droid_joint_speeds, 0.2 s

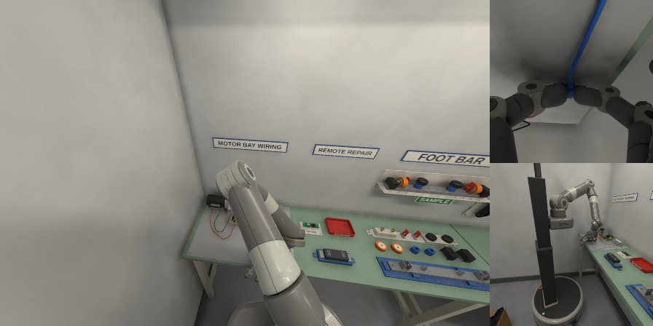R joints -25 62 -42 137 -51 -86 -66, 409 48 855, 15 56 -82, -97 25 -1, 5, tips 0 -16 158, 30 95 176, 0 12 159, -30 95 176. Torso joints 856. Base. Camera 27 146 1740, 80 -10 -60, -12 -99 0

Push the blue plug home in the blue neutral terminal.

[-0.11, -0.11, -0.14, 0.07, -0.08, -0.04, 0.11, 1.00, 0.000, -0.024, 0.023, 0.000, -0.032, 0.015, 0.000, 0.035, 0.039, 0.000, -0.034, 0.015, 0.005, 0.000, 0.000, 0.00]
